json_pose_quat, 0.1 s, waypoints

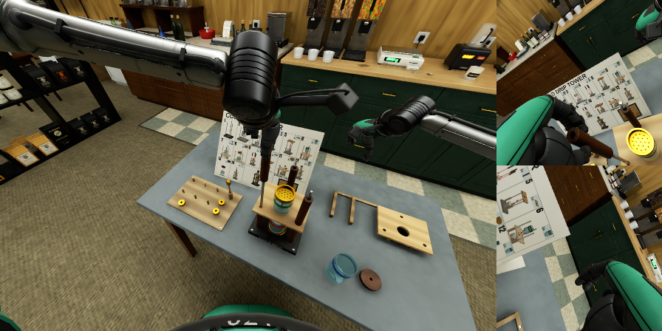R 559 -368 1001, 5 -25 -97, 99 14 1, 70, tips 15 4 124, 24 89 126, 7 89 125, -10 40 66, -21 39 59. L 402 -40 1131, 4 -2 -100, -98 18 -5, 15, tips 15 -33 124, 24 -63 125, 6 -62 125, -10 -41 58, -22 -41 53. Base. Head 0 43. Camera 103 0 1390, 70 0 -72, 0 -100 0
{"right": {"position": [0.559, -0.368, 1.001], "rotation": [0.101, 0.651, 0.748, -0.081], "gripper": 0.070, "thumb": [0.015, 0.004, 0.124], "index": [0.024, 0.089, 0.126], "middle": [0.007, 0.089, 0.125], "ring": [-0.010, 0.040, 0.066], "little": [-0.021, 0.039, 0.059]}, "left": {"position": [0.402, -0.040, 1.131], "rotation": [0.009, -0.641, 0.768, -0.023], "gripper": 0.015, "thumb": [0.015, -0.033, 0.124], "index": [0.024, -0.063, 0.125], "middle": [0.006, -0.062, 0.125], "ring": [-0.010, -0.041, 0.058], "little": [-0.022, -0.041, 0.053]}, "base": [0.000, 0.000, 0.000], "head": [0.002, 0.752]}

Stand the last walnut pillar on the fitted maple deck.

{"right": {"rotation": [0.100, 0.650, 0.748, -0.089], "index": [0.024, 0.088, 0.125], "middle": [0.007, 0.090, 0.125]}, "left": {"position": [0.402, -0.039, 1.061], "rotation": [0.005, -0.640, 0.768, -0.020], "gripper": 0.001, "thumb": [0.015, -0.037, 0.123], "index": [0.023, -0.061, 0.125], "middle": [0.006, -0.060, 0.124], "ring": [-0.010, -0.041, 0.059], "little": [-0.021, -0.041, 0.053]}, "head": [-0.001, 0.750]}
